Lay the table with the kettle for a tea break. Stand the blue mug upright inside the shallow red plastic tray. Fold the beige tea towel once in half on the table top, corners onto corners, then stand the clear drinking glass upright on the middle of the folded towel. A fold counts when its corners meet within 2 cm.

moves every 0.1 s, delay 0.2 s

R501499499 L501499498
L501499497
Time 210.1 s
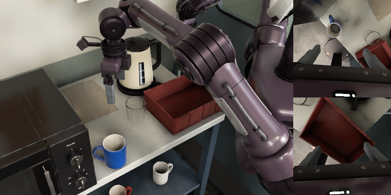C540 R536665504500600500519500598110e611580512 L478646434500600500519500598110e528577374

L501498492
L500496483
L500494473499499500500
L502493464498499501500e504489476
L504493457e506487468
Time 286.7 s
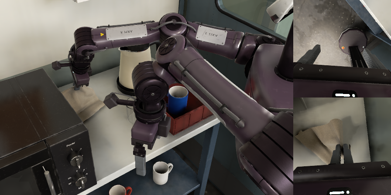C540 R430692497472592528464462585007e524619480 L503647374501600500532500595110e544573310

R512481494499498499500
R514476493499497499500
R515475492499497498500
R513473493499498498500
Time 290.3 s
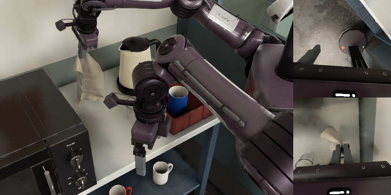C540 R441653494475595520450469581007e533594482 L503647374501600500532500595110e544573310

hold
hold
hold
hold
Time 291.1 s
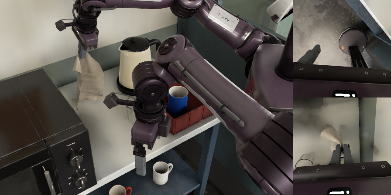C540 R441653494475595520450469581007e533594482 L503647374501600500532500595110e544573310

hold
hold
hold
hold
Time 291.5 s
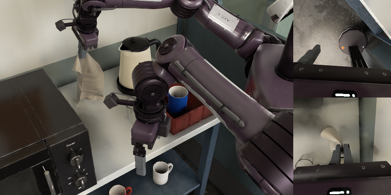C540 R441653494475595520450469581007e533594482 L503647374501600500532500595110e544573310

hold
hold
hold
hold
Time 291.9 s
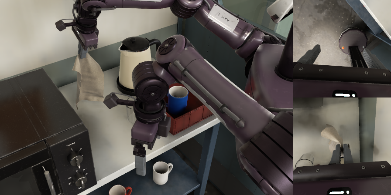C540 R441653494475595520450469581007e533594482 L503647374501600500532500595110e544573310

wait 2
R498502504
R495505507501500501500
R493506508
R493506509501500501500
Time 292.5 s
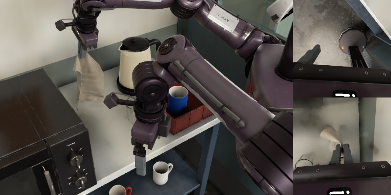C540 R440653495475595520450469581007e532596481 L503647374500600500532500595110e544573310

R493506508501500501500
R494506507501500501500
R495505507502500501500
R496506506
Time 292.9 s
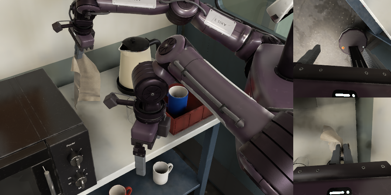C540 R436656498474594522450468580007e529599478 L503647374501600500532500595110e544573310

R502507498502500501500
R510508489502500501500
R516507483502500501500
R518509480502500501500
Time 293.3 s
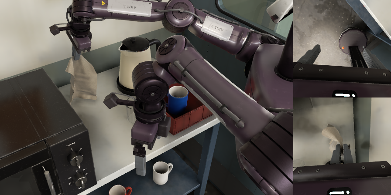C540 R434659500473593524450465580007e527603476 L502648373501600500532500595110e544573310

R517509477
R516508475501500500500e505494504
R517508475e504492500
R518508476e503495501
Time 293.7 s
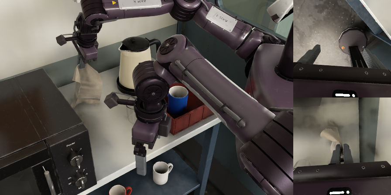C540 R440663491472592527451462579007e533598487 L503647374500600500532500595110e544573309

R518509477e501499502
R516510478e501497498
R516512478e500495495
R516514478e499498496
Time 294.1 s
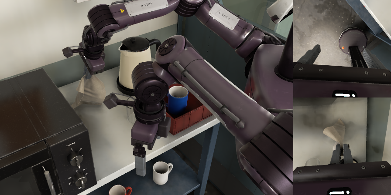C540 R448668479472592527451462578007e536594488 L503647374501600500532500595110e544573310

R515514478
R515515479
R515516481
R514517481499500499500
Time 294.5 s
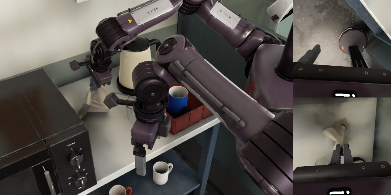C540 R454674469472592527451462578007e535594488 L503647374501600500532500595110e544573310

R514519481
R513520482
R512520483
R512520483
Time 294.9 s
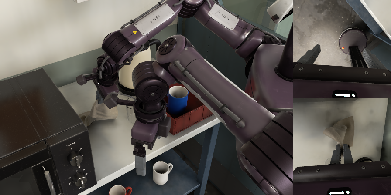C540 R459681461473592527451463579007e534596487 L503647374501600500532500595110e544573310

R512521484
R512523485e492509491
R511524487e492509490
R510524487
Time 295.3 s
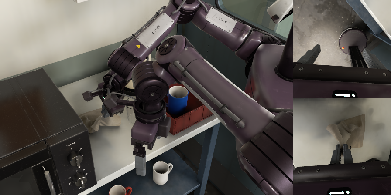C540 R464691454473592527451463579007e531600485 L503647373501600500532500595110e544573310

R509524488
R509525488
R509524489
R508522490
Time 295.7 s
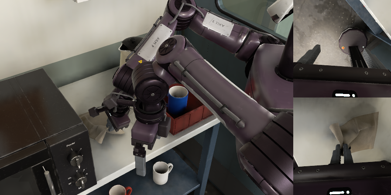C540 R469703447473592527451463579007e527606480 L503647373501600500532500595110e544573310

R507517492
R505512495
R503506498
hold
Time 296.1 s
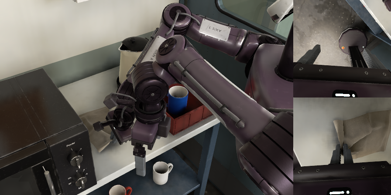C540 R471712443473592527451463579007e525611478 L503647373501600500532500595110e544573310

R501499500
hold
hold
hold
R501499501
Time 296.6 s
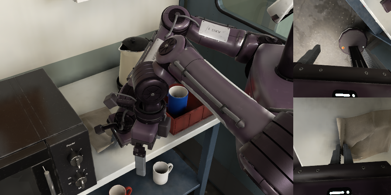C540 R472713442473592526451463579007e524612477 L503647373501600500532500595110e544573310

R500498502
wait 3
R501500500500500500517
hold
hold
